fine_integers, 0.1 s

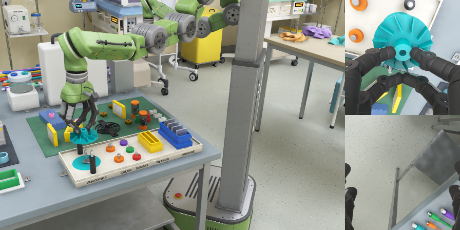R 443 -193 118, 0 0 -100, 1 100 0, 126, tips 18 -74 147, 18 74 147, -18 74 147, -18 -74 147. L 281 750 145, 5 -2 -100, 42 91 0, 16, tips 18 16 146, 18 -16 146, -18 -5 142, -18 6 142. Base. Camera -283 1585 650, 28 -86 -43, -95 -32 3
44278,-19296,11758,-128,-31376,17,12610,1842,-7383,14668,1842,7364,14673,-1842,7364,14674,-1842,-7364,14674,28111,74965,14478,6667,30155,-126,1606,1820,1595,14594,1842,-1611,14605,-1842,-480,14177,-1842,578,14184,0,0,0

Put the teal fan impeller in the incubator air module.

44269,-19364,11741,-129,-31381,-5,12610,1842,-7381,14668,1842,7362,14674,-1842,7362,14675,-1842,-7362,14675,28151,74745,14029,6671,30161,-129,135,1820,-365,13720,1842,1110,13249,-1842,1071,13301,-1842,-976,13306,-1,-7,0
